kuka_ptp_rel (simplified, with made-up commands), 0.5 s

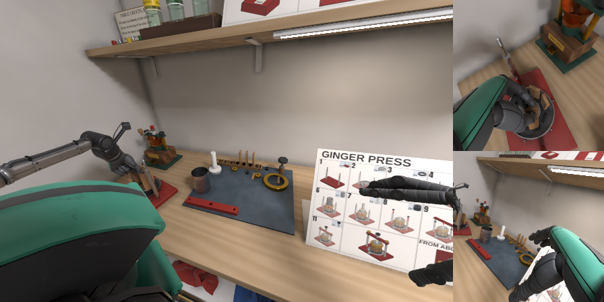R joints 69 65 -59 132 106 -30 0, 374 1 272, -4 64 -77, 49 68 54, 96, tips 15 -12 123, 21 106 124, 4 106 125, -13 107 122, -28 104 102. L joints 91 135 -92 101 79 -59 82, 187 720 133, 45 -20 -87, 18 -93 31, 3, tips 15 -38 124, 23 -56 125, 7 -56 125, -10 -43 56, -22 -41 51. Torso joints 275. Base. Head 46 26. Camera 106 66 505, 58 64 -49, 71 -70 -7

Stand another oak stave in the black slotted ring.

R: PTP_REL {A1 -0.04, A2 0.08, A3 0.04, A4 0.05, A5 0.08, A6 0.02, A7 -0.07}
L: PTP_REL {A1 -1.68, A2 3.94, A3 -1.47, A4 9.19, A5 -12.75, A6 4.86, A7 10.84}
L: GRIP(0.0)
